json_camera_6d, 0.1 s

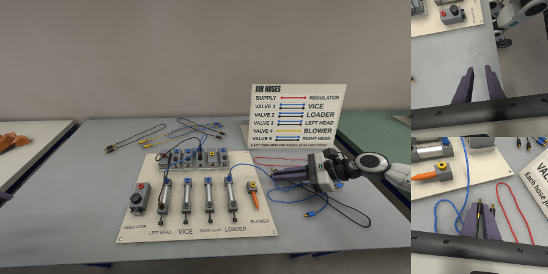R 289 158 556, -64 31 71, 43 -62 65, 13. L -466 151 301, 34 69 64, 1 68 -73, 27. Base. Head -1 44. Camera 515, 0 -72 -69
{"right": {"position": [0.289, 0.158, 0.556], "rotation": [-0.642, -0.719, -0.267, 0.426, -0.624, 0.655], "gripper": 0.013}, "left": {"position": [-0.466, 0.151, 0.301], "rotation": [0.939, -0.259, -0.226, 0.011, 0.680, -0.733], "gripper": 0.027}, "base": [0.000, 0.000, 0.000], "head": [-0.015, 0.763]}

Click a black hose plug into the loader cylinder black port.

{"right": {"position": [0.289, 0.160, 0.557], "rotation": [-0.642, -0.718, -0.267, 0.427, -0.625, 0.654], "gripper": 0.000}, "left": {"position": [-0.466, 0.150, 0.301], "rotation": [0.939, -0.258, -0.226, 0.011, 0.680, -0.733], "gripper": 0.027}, "base": [0.000, 0.000, 0.000], "head": [-0.015, 0.763]}
